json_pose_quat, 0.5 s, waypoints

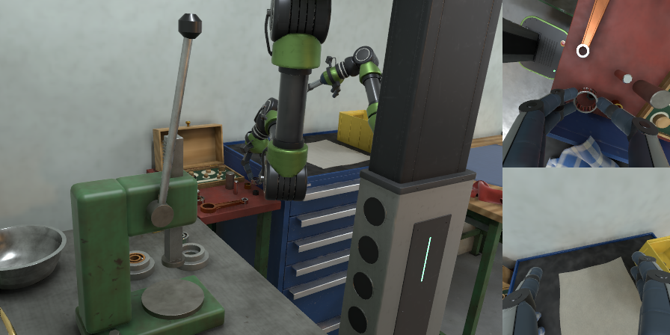R 627 -299 1192, 76 -9 -64, -12 -99 0, 126, tips 0 -75 146, 12 74 147, -12 74 147. L 436 76 964, -4 -1 -100, 95 32 -4, 26, tips 0 23 145, 12 -20 146, -12 -21 146. Base. Camera -764 840 1489, 80 -50 -33, -51 -86 6
{"right": {"position": [0.627, -0.299, 1.192], "rotation": [0.026, 0.905, -0.053, 0.422], "gripper": 0.126, "thumb": [0.000, -0.075, 0.146], "index": [0.012, 0.074, 0.147], "middle": [-0.012, 0.074, 0.147]}, "left": {"position": [0.436, 0.076, 0.964], "rotation": [0.013, -0.584, -0.812, 0.018], "gripper": 0.026, "thumb": [0.000, 0.023, 0.145], "index": [0.012, -0.020, 0.146], "middle": [-0.012, -0.021, 0.146]}, "base": [0.000, 0.000, 0.000]}

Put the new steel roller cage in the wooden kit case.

{"left": {"position": [0.571, 0.078, 0.973], "rotation": [0.015, -0.686, -0.727, 0.014], "gripper": 0.011, "thumb": [0.000, 0.013, 0.141], "index": [0.012, -0.012, 0.144], "middle": [-0.012, -0.013, 0.144]}}
